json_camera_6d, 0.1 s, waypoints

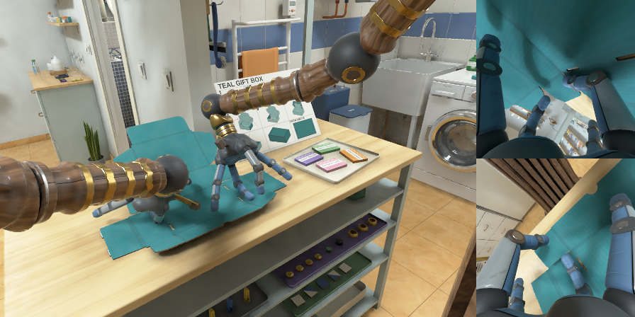R 47 96 877, 42 89 -19, -38 37 85, 43, tips 0 -32 178, 130 0 170, 0 31 178, -130 0 170. L -261 108 877, -43 26 87, 37 92 -10, 43, tips 0 32 178, 131 0 169, 0 -30 176, -131 0 169. Base. Camera 1377, -4 -90 -44
{"right": {"position": [0.047, 0.096, 0.877], "rotation": [-0.823, 0.280, -0.494, -0.384, 0.366, 0.847], "gripper": 0.043, "thumb": [0.000, -0.032, 0.178], "index": [0.130, 0.000, 0.170], "middle": [0.000, 0.031, 0.178], "ring": [-0.130, 0.000, 0.170]}, "left": {"position": [-0.261, 0.108, 0.877], "rotation": [0.825, -0.281, 0.490, 0.372, 0.923, -0.097], "gripper": 0.043, "thumb": [0.000, 0.032, 0.178], "index": [0.131, 0.000, 0.169], "middle": [0.000, -0.030, 0.176], "ring": [-0.131, 0.000, 0.169]}, "base": [0.000, 0.000, 0.000]}

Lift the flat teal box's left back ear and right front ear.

{"right": {"position": [0.050, 0.101, 0.875], "rotation": [-0.822, 0.280, -0.495, -0.367, 0.404, 0.838], "gripper": 0.075, "thumb": [0.000, -0.049, 0.178], "index": [0.143, 0.000, 0.160], "middle": [0.000, 0.052, 0.179], "ring": [-0.143, 0.000, 0.160]}, "left": {"position": [-0.262, 0.111, 0.877], "rotation": [0.825, -0.279, 0.491, 0.355, 0.933, -0.067], "gripper": 0.073, "thumb": [0.000, 0.046, 0.178], "index": [0.141, 0.000, 0.161], "middle": [0.000, -0.052, 0.178], "ring": [-0.141, 0.000, 0.161]}, "base": [0.000, 0.000, 0.000]}
